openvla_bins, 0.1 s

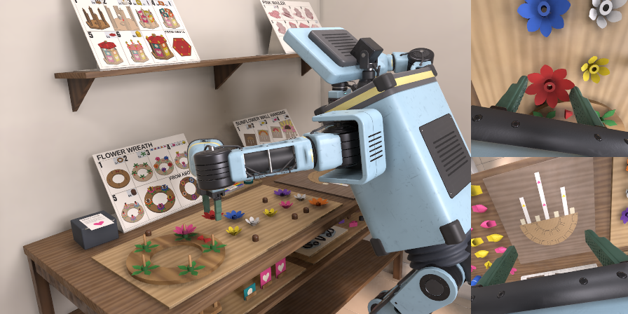R 449 -167 1749, 6 96 26, -69 23 -69, 110. L -78 190 1376, 6 96 26, 53 19 -83, 68. Base. Camera 600, -6 -96 -26

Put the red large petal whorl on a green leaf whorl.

128 128 128 128 128 128 255 123 129 111 128 130 127 130 128 128 128
